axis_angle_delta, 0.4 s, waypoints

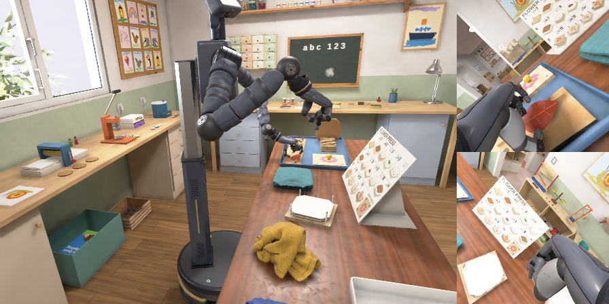R 344 -503 371, 0 0 -100, 100 0 0, 0, tips 21 44 80, 17 48 125, 6 43 74, -10 40 66, -22 39 60. L 466 119 28, 35 -14 -93, -82 43 -38, 36, tips 15 -11 112, 15 -82 113, 6 -43 74, -10 -40 66, -21 -39 59. Base. Camera -10 -1413 629, 5 94 -34, 100 -7 -5

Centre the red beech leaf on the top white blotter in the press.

right position: 0.0 0.0 0.0; thumb: 0.0 0.0 0.0; index: 0.0 0.0 0.0; middle: 0.0 0.0 0.0; ring: 0.0 -0.1 0.1; little: 0.0 0.0 0.0
left position: 0.4 -0.1 -0.6; rotation: 0.16 -0.67 0.73 0.4; gripper: 3.6; thumb: -0.1 0.0 0.0; index: 0.0 0.0 0.0; middle: 0.0 0.0 0.0; ring: 0.0 0.0 0.0; little: 0.0 0.0 0.0
base: 0.0 0.0 0.0
